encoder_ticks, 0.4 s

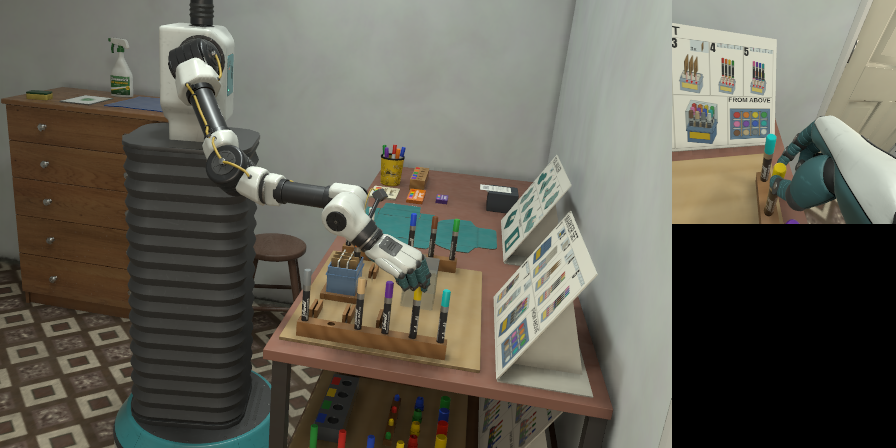R joints 27 41 58 45 -38 23, 579 -585 166, 42 26 -87, 75 -64 18, 3, tips 15 34 124, 16 60 125, 6 44 70, -10 40 62, -21 40 56. Torso joints 455. Base. Camera 411 -1879 731, -1 95 -32, 100 3 7
2356,2513,2711,2564,1612,2307,3,15,34,124,16,60,125,6,44,70,-10,40,62,-21,40,56,455,0,0,2048

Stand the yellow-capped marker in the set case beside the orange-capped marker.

2327,2562,2818,2585,1545,2353,0,17,49,119,18,46,119,7,44,66,-9,41,58,-21,40,53,455,0,0,2048
